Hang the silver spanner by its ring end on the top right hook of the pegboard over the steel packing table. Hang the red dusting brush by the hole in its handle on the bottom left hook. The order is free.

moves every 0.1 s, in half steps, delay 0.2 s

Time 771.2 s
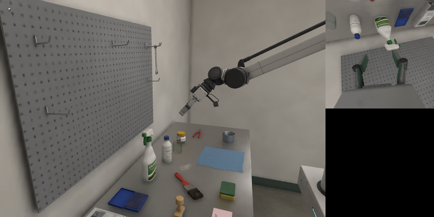C515 R525580511434575499489489401074e661486444

R510560454552424470500
R510562454550424471500
R510562454548422470500
R510564454545422470500
R509564453544420468500
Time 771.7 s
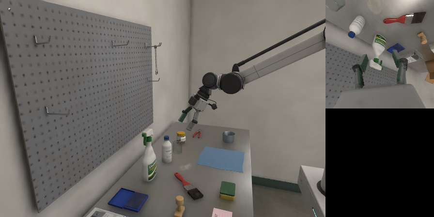C515 R528593501452588500545524414074e657487444

R511568452542420469500
R510570450539418469500
R511574449538418467500
R510578447535418467500
R511586444535418467500
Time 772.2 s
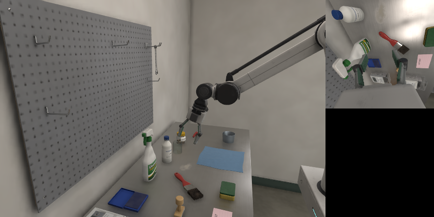C515 R530610490473596507592528472074e647489443

R511592442533418466500
R509604438529424468500
R507610439523436473500
R507602449514458481500
R504584463506478491500
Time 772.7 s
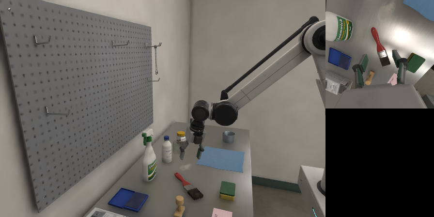C515 R532628479487597519596507528074e636493442

R504558478502492496500
R502536489
R499518496
hold
R500502500
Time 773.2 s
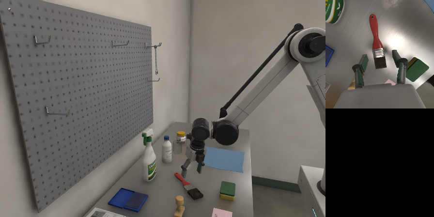C515 R533643473490597522591500542074e624499441

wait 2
R497504502
R492510506
R487522509
R483536511498500501496
R485550510
